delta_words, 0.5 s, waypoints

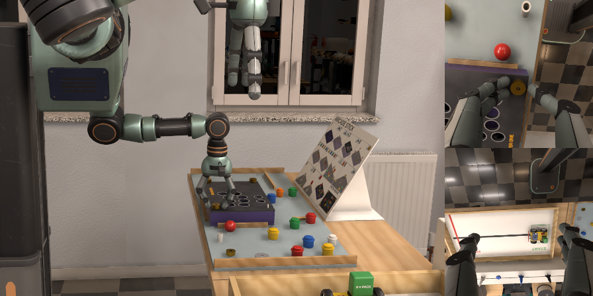R 40 115 922, 0 100 0, -12 0 99, 126, tips 0 -75 146, 12 74 147, -12 74 147. L -6 570 1681, 0 100 0, -99 0 -15, 30, tips 0 24 146, 12 -23 146, -12 -23 146. Base. Camera 649, 1 23 97, 100 -2 0

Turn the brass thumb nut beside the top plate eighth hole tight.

R right 0 tipaway 0 L right 1 near 2 ccw 67 close 1t500500500i500500500m500500500 B500500500
